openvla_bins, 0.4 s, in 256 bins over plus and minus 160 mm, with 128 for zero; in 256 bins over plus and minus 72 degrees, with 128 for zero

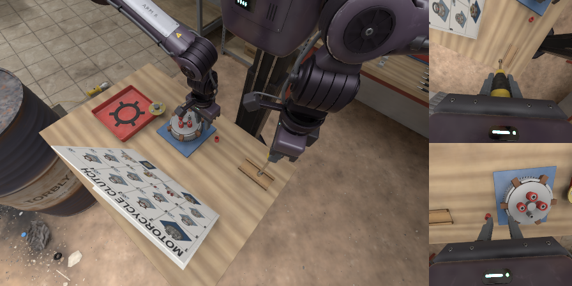R -41 -72 702, -4 48 88, -76 -59 28, 33. L 142 18 448, -3 47 88, 35 -82 45, 29. Base. Camera 1539, 4 -47 -88

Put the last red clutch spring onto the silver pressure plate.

165 154 161 128 128 128 76 128 128 128 128 128 128 1 128 128 128
